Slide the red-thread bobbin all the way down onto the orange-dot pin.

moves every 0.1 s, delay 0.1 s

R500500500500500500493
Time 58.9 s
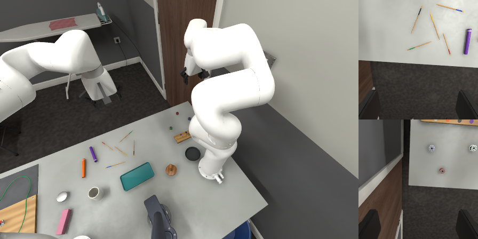C553 R519636420500600500415500447089e524562313 L423624365500600500415500447089e404564260

R499502499500497500500
R497505499500493500487
R495510497500488500500
R494515496500484500492
R493519495500481500500
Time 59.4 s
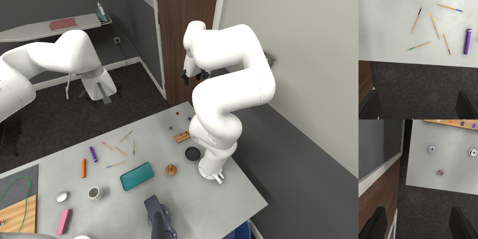C553 R518638419501600500422500438075e525562313 L423624365500600500415500447089e404564260

R491520495500480500490
R491521494500480500500
R490522494500480500490
R491522495500480500500
R491522495500479500490
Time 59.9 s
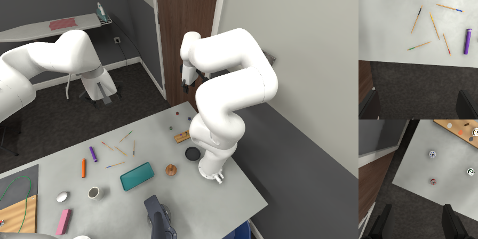C553 R513648416501600500446500416057e526561313 L423624365500600500415500447089e404564260

R492521495501480500500
R491522494501480501490
R491522494500480501500
R491522495500480500490
R491522496500480500500
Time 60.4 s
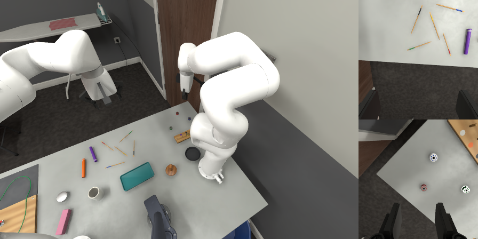C553 R509659414500600500478500403042e528561315 L423624365500600500415500447089e404564260

R490522495500480500500
R492522495501480500500
R491522495501480500500
R492523495500480501500
R492522496500480501500
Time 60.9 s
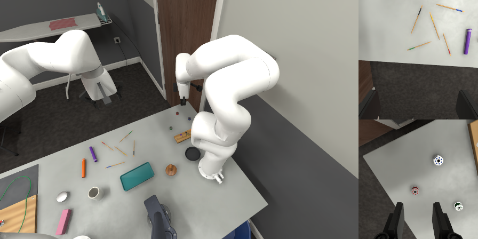C553 R505669412500600500511500401036e531560320 L423624365500600500415500447089e404564260

R492521496500479500500
R493518498501480500500
R495514498500482500500
R497509499500486500500
R498505500500490500500
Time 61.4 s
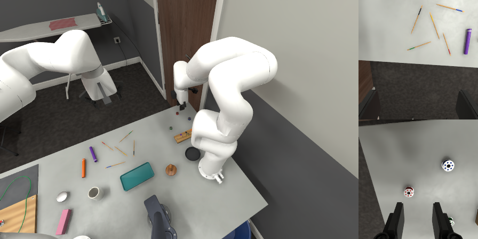C553 R502678410500600500543500410036e534560327 L423624365500600500415500447089e404564260

hold
hold
hold
R496505502
R492512505
R489521506
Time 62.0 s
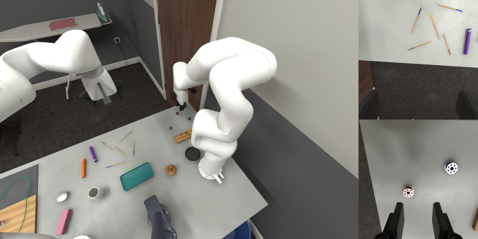C553 R501679410500600500548500412036e534560329 L423624365500600500415500447089e404564260

R490524507
R492526504
R495524503501501500500e511509530
R497521501
R499518501501501500492
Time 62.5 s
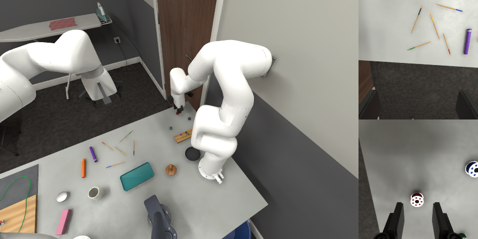C553 R497690413500600499548499412036e540563345 L423624365500600500415500447089e404564260

R499512500
R500508500
R500503500
hold
hold
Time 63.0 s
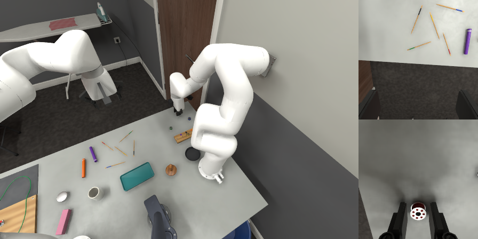C553 R497696413500600500547500412028e541565351 L423624365500600500415500447089e404564260

R500500500500500500472
hold
hold
hold
hold
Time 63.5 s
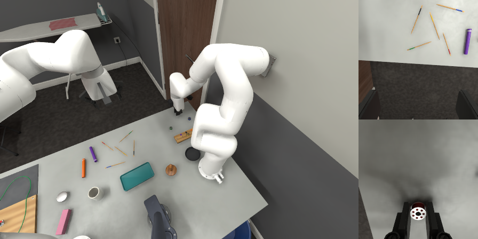C553 R497696413500600500547500412019e541565351 L423624365500600500415500447089e404564260

hold
hold
hold
R501492499
R502483498
R505472493
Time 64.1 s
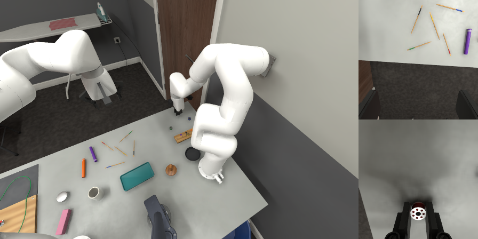C553 R497696413500600500547500412019e541565350 L423624365500600500415500447089e404564260

R510469483
R518472470
R525479459
R530488452
R530494452
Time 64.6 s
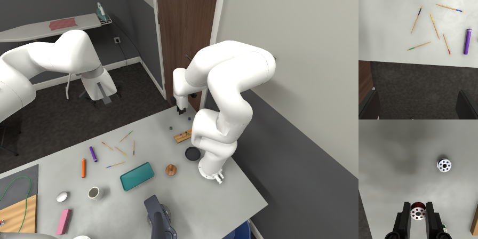C553 R503683403501600501547500412019e531560323 L423624365500600500415500447089e404564260

R530500452
R529503454
R525505459
R519505468
R513506478
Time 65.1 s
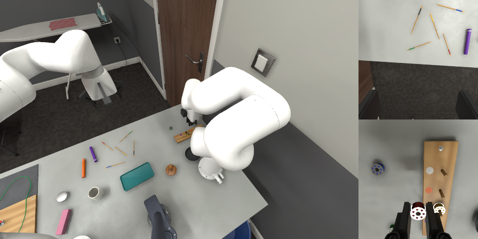C553 R517682381500600501547501412019e529567290 L423624365500600500415500447089e404564260

R509506487
R504504494
hold
hold
R500500500
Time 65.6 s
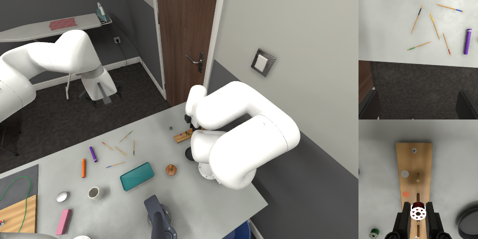C553 R521684374500600500547500412019e530570283 L423624365500600500415500447089e404564260

R500502500
R500504500
R499505500
R499505500
R500504500
R500504500
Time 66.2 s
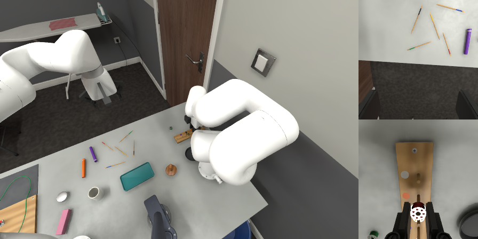C553 R521686374500600500547500412019e530569285 L423624365500600500415500447089e404564260

R500504500
R500505499
R500505500
R500506500
R500506500
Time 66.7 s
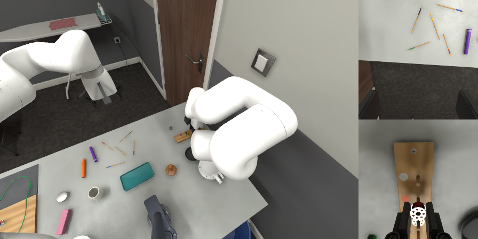C553 R521688374500600500547500412019e531568288 L423624365500600500415500447089e404564260

R500507500
R500506500
R500507500
R500506500
R500506500
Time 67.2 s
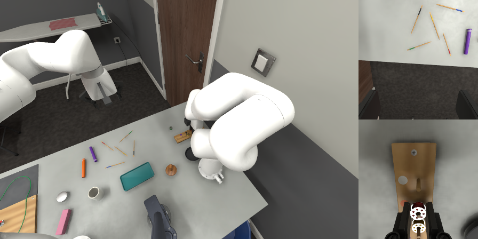C553 R521691374500600500547500412019e531566293 L423624365500600500415500447089e404564260

R500505500
R500504500
hold
hold
R500501500500500500510
R500501500500500500507
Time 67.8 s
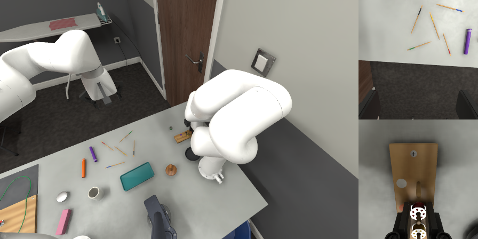C553 R521693374500600500547500412019e531564296 L423624365500600500415500447089e404564260

hold
hold
R500499500
R500492500
R500483500
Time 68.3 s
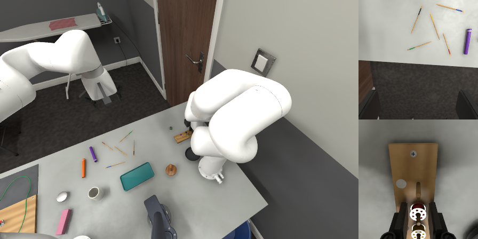C553 R521693374500600500547500412026e531564297 L423624365500600500415500447089e404564260

R500470501
R500461500500500500540
R500457500499500501540
R500458500499500500540
R500462501499500500540
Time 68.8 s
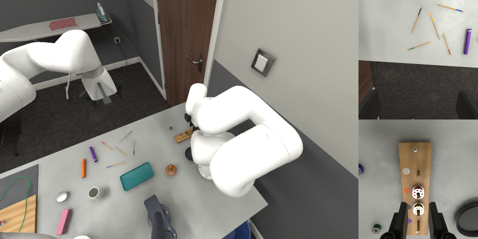C553 R521680374500600501547501412029e531574278 L423624365500600500415500447089e404564260

R500468500499500500540
R500476499499500500540
R500483500499500500537
R500491501
R501497500
